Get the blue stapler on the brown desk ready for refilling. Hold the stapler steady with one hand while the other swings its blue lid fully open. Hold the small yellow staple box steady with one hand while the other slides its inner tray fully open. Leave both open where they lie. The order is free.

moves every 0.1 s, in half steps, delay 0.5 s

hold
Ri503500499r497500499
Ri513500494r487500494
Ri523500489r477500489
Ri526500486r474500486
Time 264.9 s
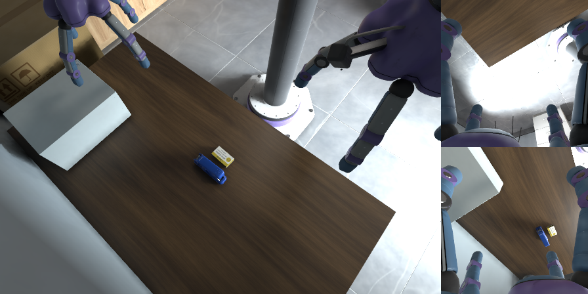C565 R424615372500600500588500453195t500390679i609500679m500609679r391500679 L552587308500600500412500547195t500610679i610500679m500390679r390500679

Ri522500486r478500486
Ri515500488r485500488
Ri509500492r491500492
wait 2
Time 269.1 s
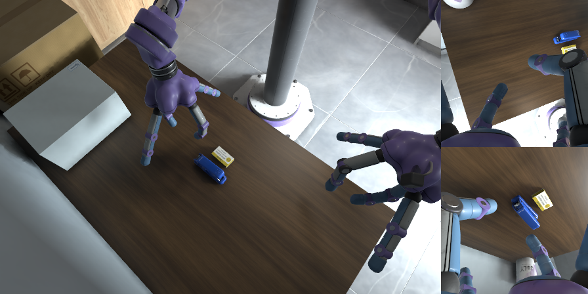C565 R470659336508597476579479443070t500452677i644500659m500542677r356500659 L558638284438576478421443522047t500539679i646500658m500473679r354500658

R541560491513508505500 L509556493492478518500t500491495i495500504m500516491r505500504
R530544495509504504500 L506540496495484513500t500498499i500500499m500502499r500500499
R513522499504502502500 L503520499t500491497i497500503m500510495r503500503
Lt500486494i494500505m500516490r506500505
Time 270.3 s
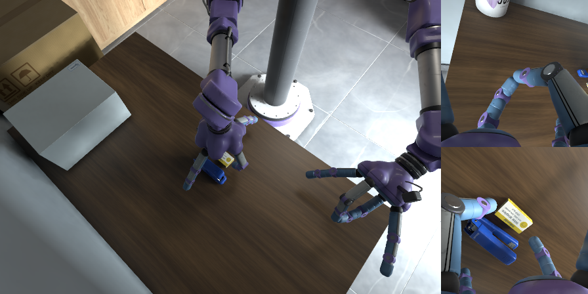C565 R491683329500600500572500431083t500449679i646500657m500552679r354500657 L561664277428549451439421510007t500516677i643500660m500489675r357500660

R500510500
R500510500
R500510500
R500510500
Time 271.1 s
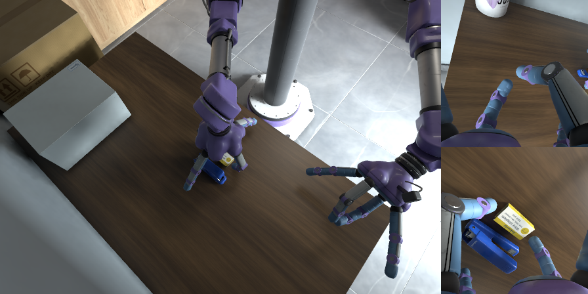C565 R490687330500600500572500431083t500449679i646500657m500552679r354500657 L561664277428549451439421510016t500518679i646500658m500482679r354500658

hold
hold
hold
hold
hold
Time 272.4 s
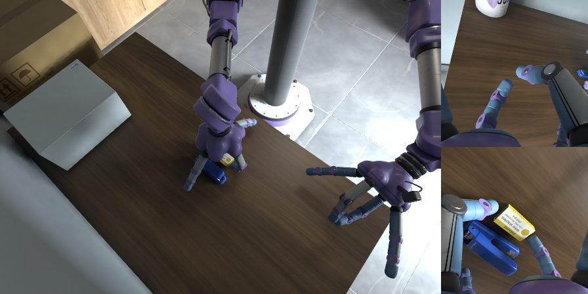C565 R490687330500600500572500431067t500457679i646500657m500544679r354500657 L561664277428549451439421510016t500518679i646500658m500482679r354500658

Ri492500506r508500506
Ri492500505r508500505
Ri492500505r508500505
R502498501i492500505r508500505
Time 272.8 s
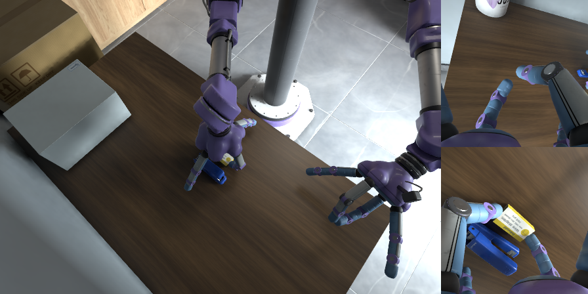C565 R490687330500600500572500431059t500461678i642500661m500540678r358500661 L561664277428549451439421510016t500518679i646500658m500482679r354500658

R504484500i493500504r507500504
R511470500500498500500i493500504r507500504
R525466497500492500500i493500504r507500504
R541472495500488500500
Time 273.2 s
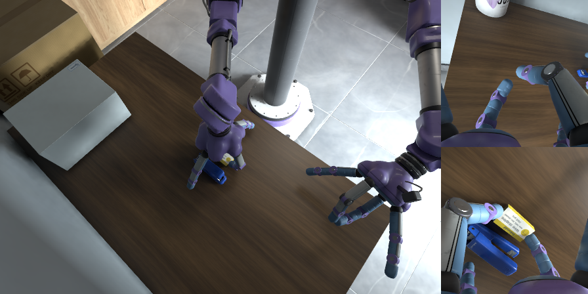C565 R490687330500600500572500431058t500462678i632500668m500540678r368500668 L561664277428549451439421510016t500518679i646500658m500482679r354500658

R561484493502484501500i494500503r506500503
R580498490502480501500i495500503r505500503
R589512489500478500500
R589522489500478500500
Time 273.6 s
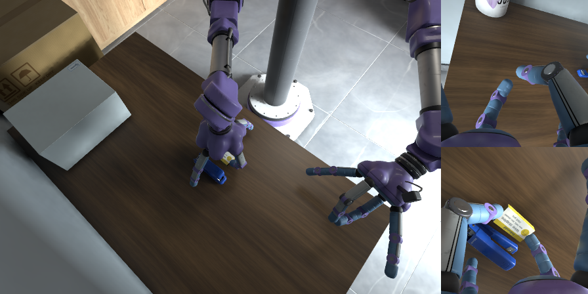C565 R492683330500600499573500432058t500462678i623500673m500540678r377500673 L561664277428549451439421510016t500518679i646500658m500482679r354500658

R575528492500482500500
R557528493500486500500
R531520498498492499500
R512510498t500506498m500492497
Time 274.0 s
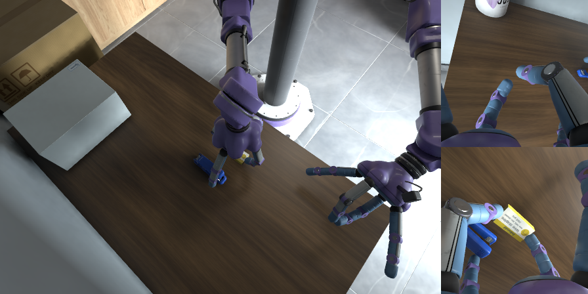C565 R506681328500600500582500442058t500462678i617500676m500540678r383500676 L561664277428549451439421510016t500518679i646500658m500482679r354500658

Rt500502499m500497499
Rt500499500m500501500
Rt500497500m500503500
R500502500t500495500m500505500
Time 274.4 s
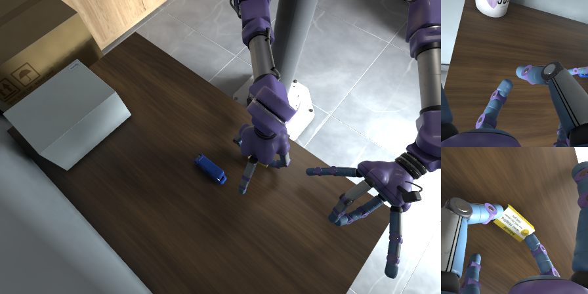C565 R521687326500600501588500453058t500462678i616500677m500540678r384500677 L561664277428549451439421510016t500518679i646500658m500482679r354500658

Rt500493500i515500492m500506500r485500492
R500500500t500495500i520500488m500504500r483500491
Ri521500487r483500490
Ri516500489r485500489
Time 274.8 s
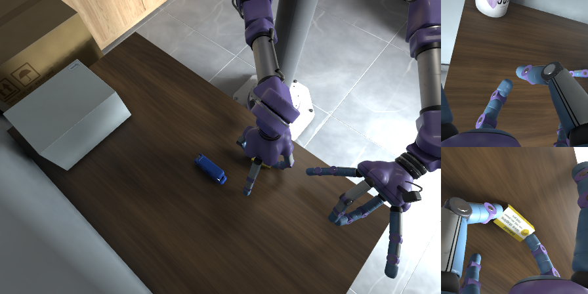C565 R522687326500600500588500453062t500460679i616500677m500542678r384500677 L561664277428549451439421510016t500518679i646500658m500482679r354500658

Ri512500491r488500490
Ri507500494r489500491
Ri503500497
Ri503500497
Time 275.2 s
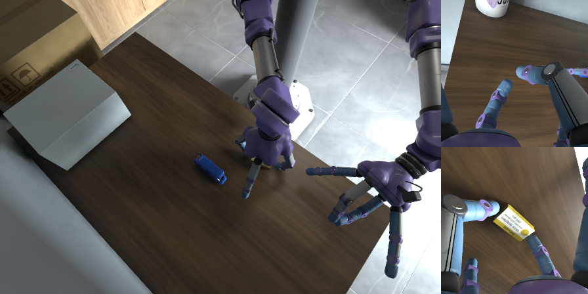C565 R522687326500600500588500453073t500453679i633500667m500547678r369500669 L561664277428549451439421510016t500518679i646500658m500482679r354500658

R500498500i505500496
R501482498496504494500
R502468494491508485500i503500497
R501468492486512481500
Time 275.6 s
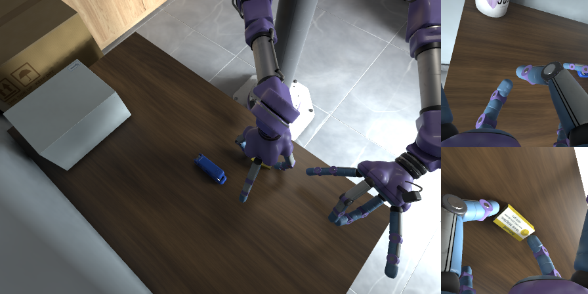C565 R522687326500600500588500453073t500453678i643500661m500547678r355500659 L561664277428549451439421510016t500518679i646500658m500482679r354500658

R501476492483516478500
R501480492484516476500
R500484494484516476500 L497502503
R499488493484516476500 L480516511
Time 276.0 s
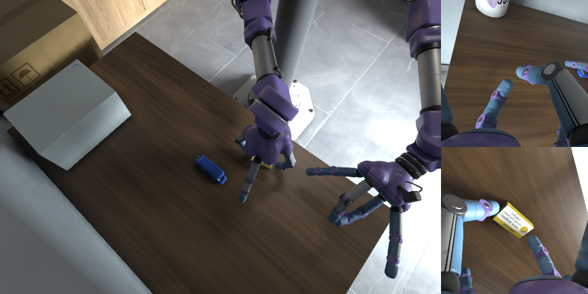C565 R522684326505600496587494450073t500453678i646500657m500547678r355500658 L561664277428549451439421510016t500518679i646500658m500482679r354500658

R500490496482516475500 L458532522
R498492495483514478500 L445542529
R499498497486512481500 L443542533
R499502497489510485500 L448538531
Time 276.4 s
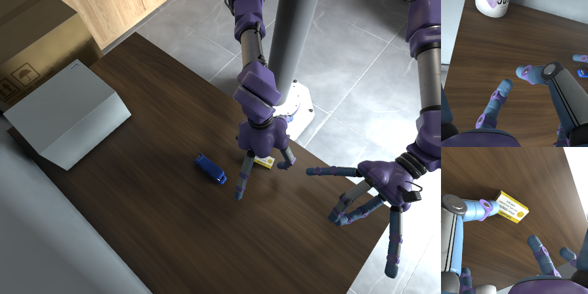C565 R523679323520596483578474443073t500453678i646500657m500547678r354500658 L561664277428549451439421510016t500518679i646500657m500482679r354500658

R501504498491506490500 L455528525
R500508500 L466520519
R500510500 L476510512
R497510501 L484506506
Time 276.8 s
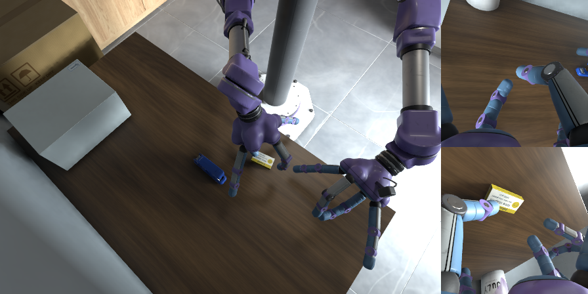C565 R523677322532590469566456439074t500453678i646500657m500547678r354500658 L551672283428549451439421510016t500518679i646500657m500482679r354500658

R497508501 L490504504
R500506500 L492502503
Rt500499501m500500501 L493502501
L493504501
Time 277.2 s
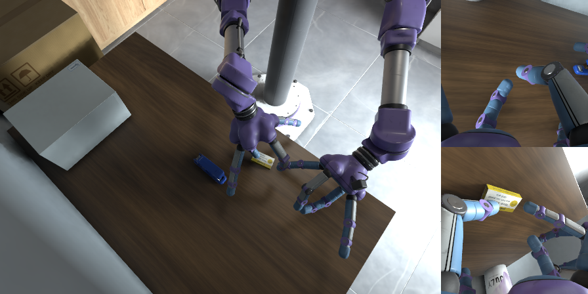C565 R523679322535587465562450439074t500453678i646500657m500547678r354500658 L543677287428549451439421510016t500518679i646500657m500482679r354500657

L490504502
Rt500497501 L490502502
L491502501
Rt500496501 Lr500500501
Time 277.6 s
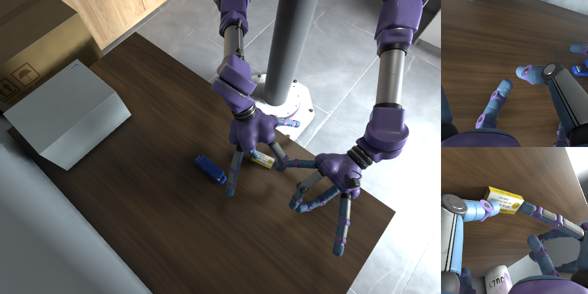C565 R523679322535587465562451439072t500455678i646500657m500547678r354500658 L541677288428549451439421510016t500518679i646500657m500482679r354500657

hold
hold
Rt500496502 L506498496r498501499
L512494492r499501499
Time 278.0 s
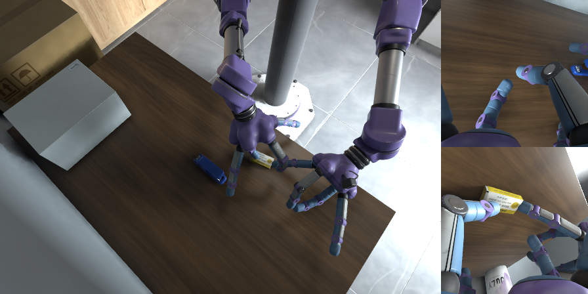C565 R523679322535587465562451439072t500455678i646500657m500547679r354500658 L540678288428550451439421510016t500518679i646500657m500482679r354500657

Rt500495502 L511484494
L503476499
Rt500495501 L491476505
Rt500495501 L483482510
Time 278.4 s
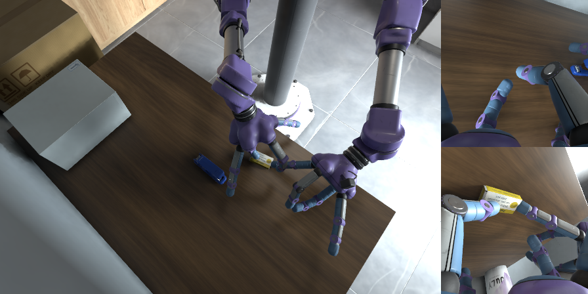C565 R523679322535587465562451439073t500455678i646500657m500547679r354500658 L540678288428550452439421510016t500518679i646500657m500482679r355500659

L477490514
Rt500495501 L474500515
L481506509
Rt500494501 L490508504
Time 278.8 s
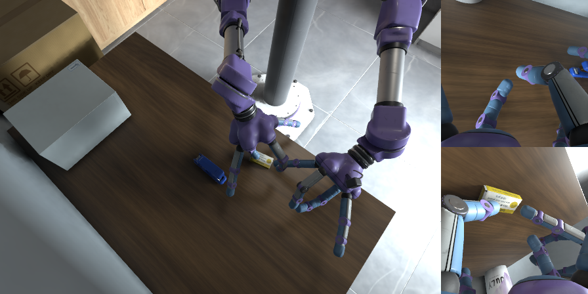C565 R523679321535587465562451439073t500454679i646500657m500547679r354500658 L540674288428549451439421510016t500518679i646500657m500482679r354501657

L497512501
L498514499
R496504505501500498500 L499516497
R493504506t500495502 L499514497r500499500
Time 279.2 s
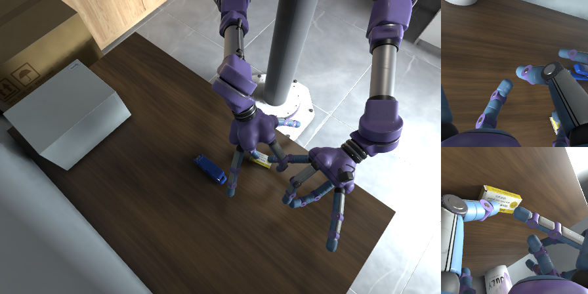C565 R523679321535587465562451439073t500454679i646500657m500547679r354500658 L536673291428549451439421510016t500518679i646500657m500482679r354501657

R491506507 L500510500498500499500
R489506506 L499508502r501497501
R489506506 Lr501496501
R491504505 Lr501495501
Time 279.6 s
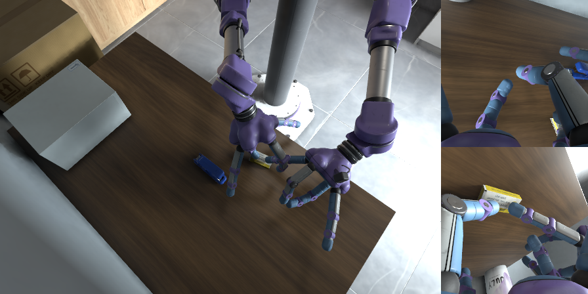C565 R523679322535587465562450439074t500453678i646500657m500547679r354500658 L535675290428549451439421510016t500518679i646500657m500482679r353502657

R491504505
R491506505t500494502 Lr501495500
R492506503 Lr500495500
R492506503 Lr502494501
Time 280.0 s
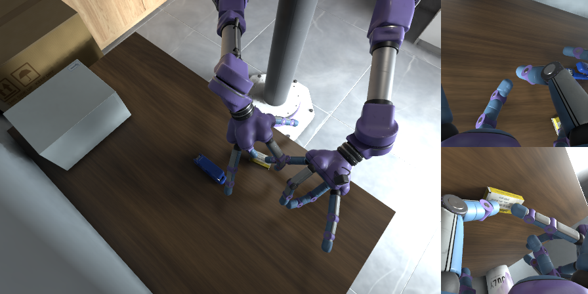C565 R521679323536587465561450439073t500454679i646500657m500547679r354500658 L535676290428550452440421509016t500518679i646500657m500482679r353503657

R491504505
R491504505
R491506507t500493501 Lr503495502
R486504507t500495501 Lr501495501
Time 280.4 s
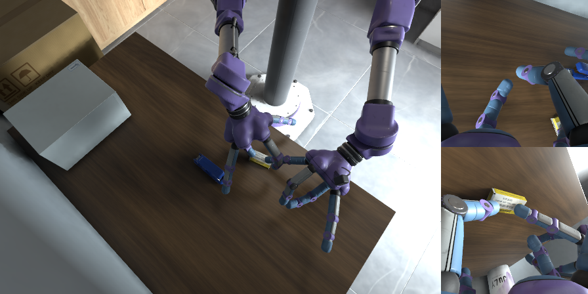C565 R520679323536587465561450439073t500454679i646500657m500547679r354500658 L535676290428550452440421509016t500518679i646500657m500482679r353502657

R480504511 Lr500495501
R474506515t500496501
R472506516t500497501 Lr503495503
R470506516
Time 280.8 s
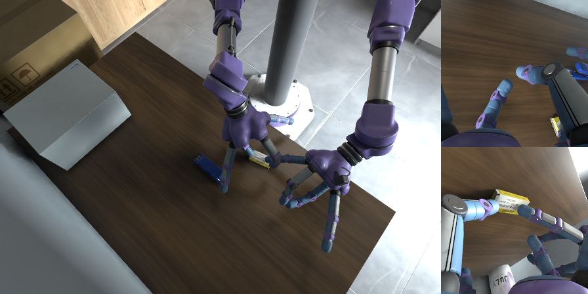C565 R518679324535587465562450439075t500452679i646500657m500547679r354500658 L535676290428550452440420508016t500518679i646500657m500482679r353501656

R472504514t500497501
R478504512
R481504509 Lr503494503
R486504507
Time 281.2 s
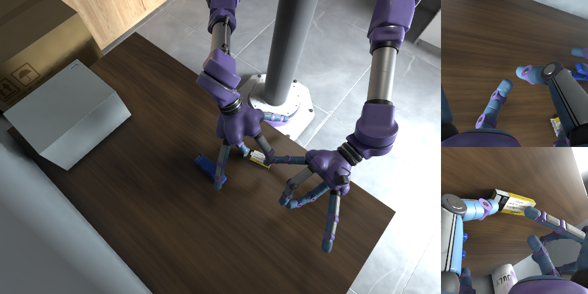C565 R513679327535587465562450439075t500452679i646500657m500547679r354500658 L535676290428550452440420508016t500518679i646500657m500482679r353500657

R489504506 Lr502494502
R491504505
R495504502
Rt500501499 Lr501495501
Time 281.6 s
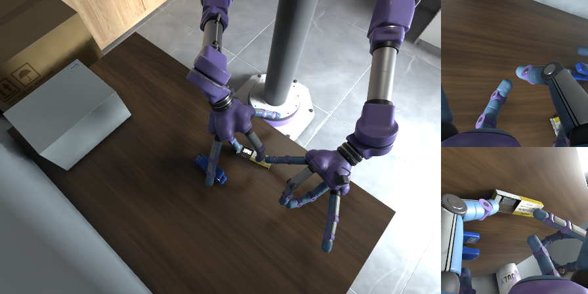C565 R508679330535587465562450439074t500453679i646500657m500547679r354500658 L535676290428550452440420508016t500518679i646500657m500482679r353500657

Rt500503499
Rt500503499 Lr501495500
R498498499t500507500m500493500
R498486499t500512500m500487500 Lr502496501
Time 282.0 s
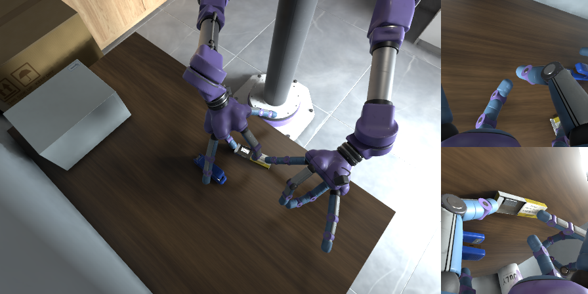C565 R506680331535587465562450439077t500450680i646500657m500547679r354500658 L535676290428550452440420508016t500518679i646500657m500482679r354500657

R498474499500502500500t500512500m500487500
R496468494505510498500t500503500m500497499
R490470487512520496500t500505498i497500503m500493497r502500502
R483476478519534495500t500504500i500500501m500497500r499500500 L501506498
R478486474523544492500t500504499i499500501m500495499r500500501 Lr500496498
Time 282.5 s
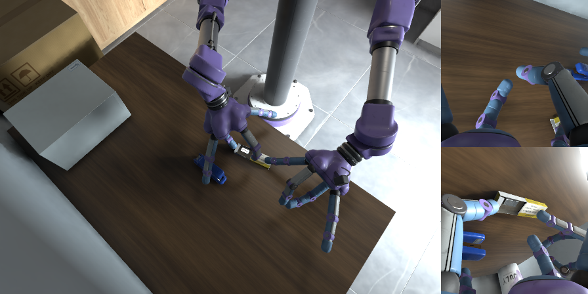C565 R506679331536587465561450439069t500455679i646500657m500544679r354500658 L535676291428550452440420508016t500518679i646500657m500482679r355500658

R477492471525548491500t500504499i497500502m500493498r504500503 Lr499496497
R477494473525548493500t500499500i501500499m500501500r500500499 Lr498496497
R478496474522548494500t500502500i502500498m500498500r499500500 Lr499496497
R478498476522548494500t500504499i501500499m500495498r504500503 L500504500r496496495
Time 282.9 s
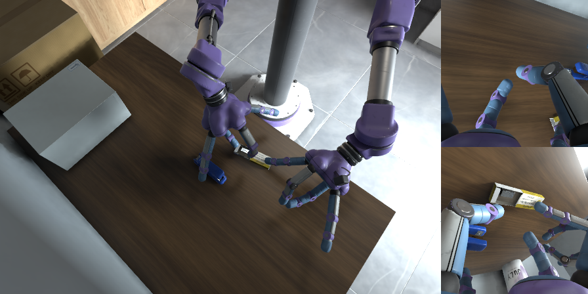C565 R504673329533588466553453430050t500465678i646500658m500534678r355500658 L535676291428550453440420508016t500518679i646500657m500482679r356500659

R480498476522548494500t500507497i495500504m500490496r507500506 L499494502
R479498478521548496500t500498501i504500496m500503501r498500498 L501480498r494496494
R481498479519550497500t500496502i508500493 L509474495494496500500
R481498479519550497500m500508504 L519474491495492502500r495502497
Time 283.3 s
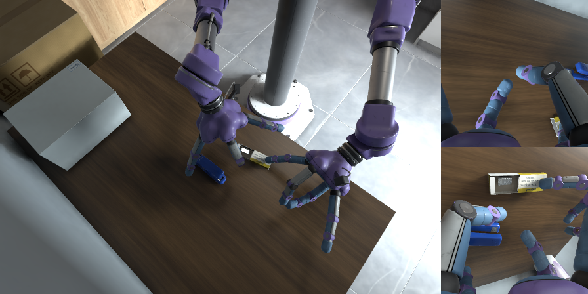C565 R499671323528592472521465409042t500468678i641500662m500530677r357500659 L535676290428550453440420508016t500518679i646500657m500482679r355500657

R482498482518550499500t500499501i505500496r497500498 L546476478495482507500r496504498
R479500483518550499500i502500498 L568480467495472511500
R483504484518550499500 L575490466496468514500r501502501
R483506484515546500500 L567500469496470514500
